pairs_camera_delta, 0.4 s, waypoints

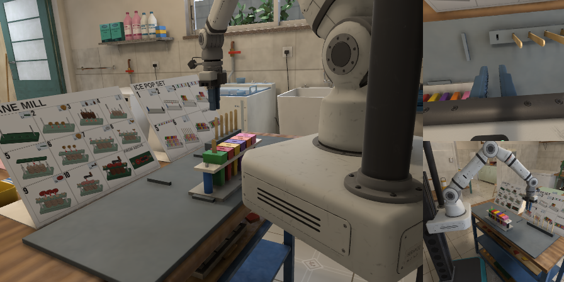R 11 -120 1102, 5 96 26, 51 -25 82, 17. Base. Camera 1171, -5 -96 -26

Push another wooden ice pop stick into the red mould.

position x=+2 y=+7 z=+63 rotation rx=+0.5 ry=-0.1 rz=+0.4 | base forward=+0 left=+0 turn_left=+0.0
